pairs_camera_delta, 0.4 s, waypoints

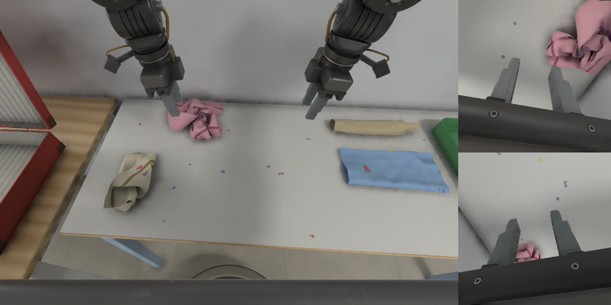R 194 -110 535, -14 57 81, -3 82 -58, 40. L -129 -117 537, 13 57 81, 2 -82 57, 38. Base. Head 0 55. Camera 567, 0 -57 -82

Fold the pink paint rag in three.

R: position x=-2 y=-1 z=+0 rotation rx=+0.0 ry=+0.1 rz=+0.0 | L: position x=-2 y=+0 z=+0 rotation rx=+0.0 ry=+0.1 rz=+0.0 | base forward=+0 left=+0 turn_left=-3.0
